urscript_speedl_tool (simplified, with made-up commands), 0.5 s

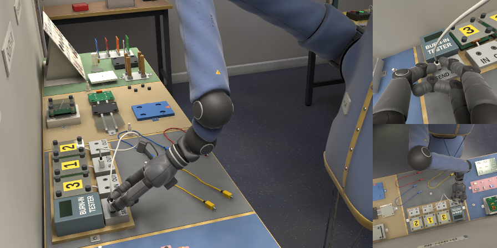R -196 657 953, -80 59 -12, 5 26 97, 0, tips 0 -7 171, 15 18 179, -15 -25 119. Base. Camera 720, -2 42 91, 100 4 0

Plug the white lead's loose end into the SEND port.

speedl(in_tool([-0.007, 0.002, 0.004, 0.00, 0.00, 0.00]), a=5)
rq_move(255)
set_thumb([0.000, 0.000, 0.000])
set_index([0.000, 0.000, 0.000])
set_middle([0.000, 0.000, 0.000])
set_base([0.000, 0.000, 0.000])
